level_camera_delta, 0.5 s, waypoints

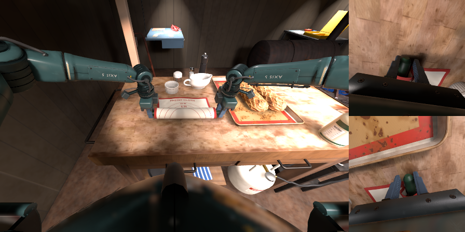R 226 405 422, -1 100 10, 2 10 -100, 32. L -116 404 417, 0 100 10, -1 -10 100, 32. Base. Camera 1330, 0 72 70, 100 0 0

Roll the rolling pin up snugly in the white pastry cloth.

R499501549509500500500 L499501549509500500500 B500500500
